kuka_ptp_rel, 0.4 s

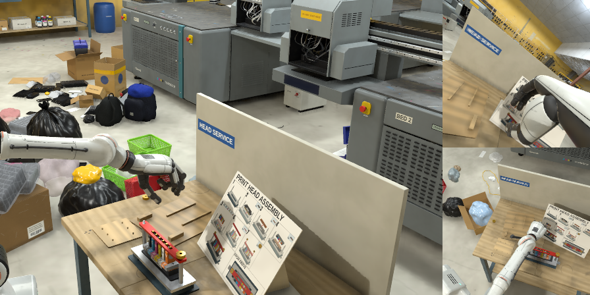R joints -5 -15 117 -2 26 -13, 618 78 237, 32 4 -95, 94 13 32, 43, tips 21 34 177, 34 99 178, 9 98 178, -14 57 94, -30 55 85. Torso joints 364. Base. Camera 229 -1426 1055, 33 86 -39, 94 -35 3

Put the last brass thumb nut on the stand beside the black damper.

PTP_REL {A1 -11.32, A2 3.88, A3 0.29, A4 -20.46, A5 -5.55, A6 29.51}
